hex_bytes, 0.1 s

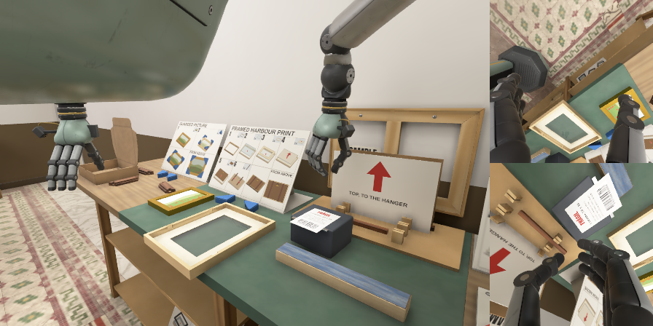R 220 176 649, -1 100 8, -98 0 -18, 21, tips 0 -20 145, 23 18 147, 0 18 146, -23 18 147. L -427 177 627, -1 100 1, -2 -1 100, 126, tips 0 84 140, 23 -82 142, 0 -83 142, -23 -82 142. Base. Camera 368, -1 24 97, 100 2 0

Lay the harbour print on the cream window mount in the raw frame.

7F96AF7928458106C4D60800800800800800800800800800800800800800800800800800800000800800800800800800800800800800800800800800800
